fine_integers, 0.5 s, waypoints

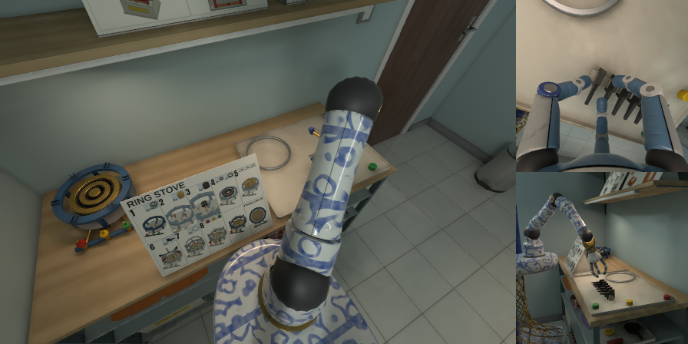R 443 -399 902, 30 0 -95, -3 -100 -1, 37, tips 0 -27 146, 23 13 147, -23 13 147. Base. Camera 7 117 1600, 55 -28 -79, -46 -89 0
44334,-39882,90211,-30985,434,-4829,3665,0,-2659,14634,2269,1297,14678,-2279,1303,14673,0,0,0

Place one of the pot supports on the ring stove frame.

44714,-40059,85569,-31066,527,-4748,3723,0,-2701,14648,2311,1290,14683,-2282,1329,14677,0,1,0
